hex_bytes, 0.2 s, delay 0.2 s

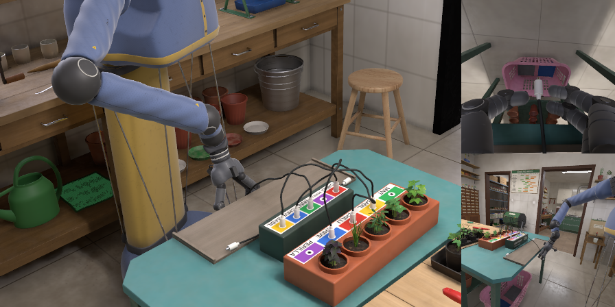R -44 1160 1764, 29 92 -25, 74 -5 68, 30, tips 0 -27 159, 15 26 161, -15 25 160. Base. Camera 1878, -3 47 88, 100 7 0

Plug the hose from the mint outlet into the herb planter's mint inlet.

800800800800800800E428008008008007CD8008007DA800800800800
